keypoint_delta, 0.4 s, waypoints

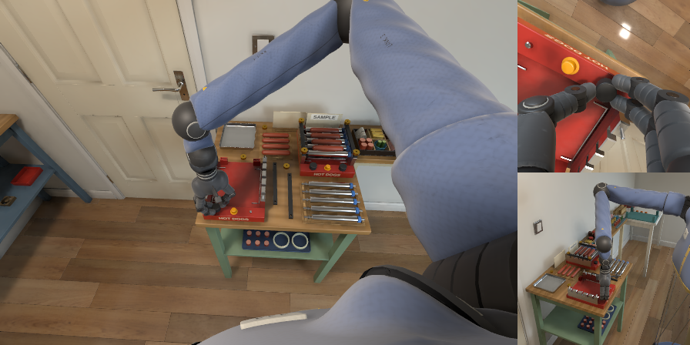R -147 707 425, 1 100 0, -92 1 -39, 18, tips 0 -21 176, 15 20 177, -15 20 178. Base. Head -19 51. Camera 784, 0 78 63, 100 0 0

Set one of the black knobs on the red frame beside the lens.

R500511500485500495513500507t500511496i500492497m500492498 B500500500
